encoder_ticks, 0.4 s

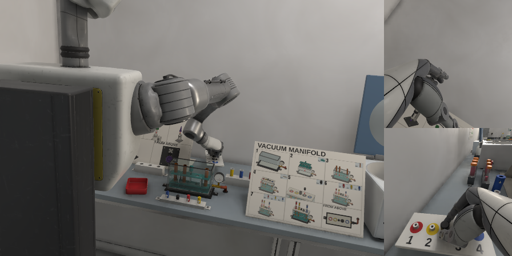R joints 85 39 -115 61 -121 64 -15, 801 -348 893, 58 -2 -81, -4 -100 0, 6, tips 16 34 134, 17 64 136, 7 48 71, -11 45 63. L joints 24 36 -31 135 -12 -49 117, 599 101 1221, 54 -83 -16, -81 -45 -38, 104, tips 9 10 133, 25 -112 135, 7 -113 135, -11 -113 131. Torso joints 775. Base. Camera -620 -364 1416, 96 10 -27, 12 -99 7
3017,2497,741,2738,668,2772,1873,6,16,34,134,17,64,136,7,48,71,-11,45,63,2319,2462,1692,3584,1910,1495,3384,104,9,10,133,25,-112,135,7,-113,135,-11,-113,131,775,0,0,2048

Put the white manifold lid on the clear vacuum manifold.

3108,2667,691,3032,537,2696,1883,0,17,50,130,19,49,130,7,49,68,-11,46,60,2318,2463,1692,3584,1911,1495,3384,104,9,10,133,25,-112,135,7,-113,135,-11,-113,131,775,0,0,2048
